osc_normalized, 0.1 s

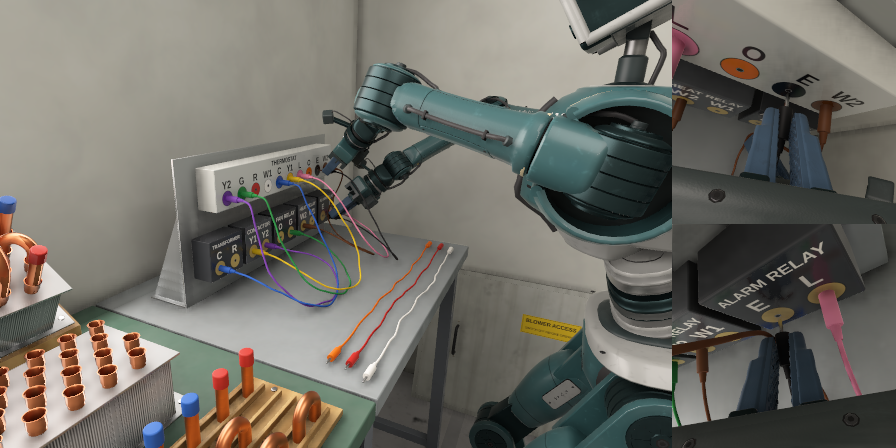R 617 -189 934, 70 30 -65, 0 -91 -41, 11. L 616 -148 1065, 70 -29 -65, 0 -92 40, 11. Base. Camera 118 815 1253, 42 -86 -30, -89 -45 2

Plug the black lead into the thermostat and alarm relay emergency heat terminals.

[0.027, -0.004, -0.001, 0.000, 0.000, 0.000, 1.00, 0.030, -0.006, -0.002, 0.000, 0.000, 0.000, 1.00, 0.000, 0.000, 0.000]
